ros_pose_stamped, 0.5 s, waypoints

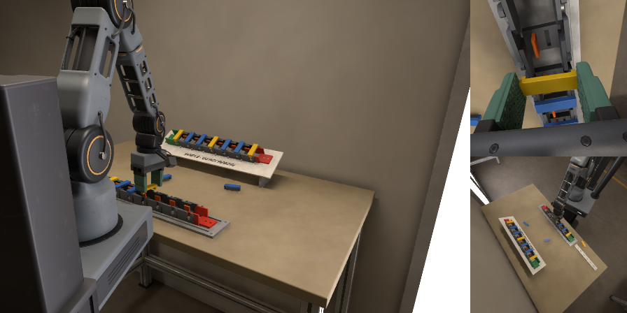R 365 -20 73, -7 3 -100, -93 36 7, 55. Base. Camera -518 -398 489, 94 13 -33, 15 -99 3
pose: {position: {x: 0.3649, y: -0.0195, z: 0.0732}, orientation: {x: 0.563, y: -0.826, z: -0.031, w: 0.019}}
gripper: {position: 0.0548}
base: {forward: 0.0000, left: 0.0000, turn_left: 0.000}

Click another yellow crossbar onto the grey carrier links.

pose: {position: {x: 0.3668, y: -0.0200, z: 0.0677}, orientation: {x: 0.563, y: -0.826, z: -0.025, w: 0.020}}
gripper: {position: 0.0453}
base: {forward: -0.0001, left: 0.0000, turn_left: 0.000}
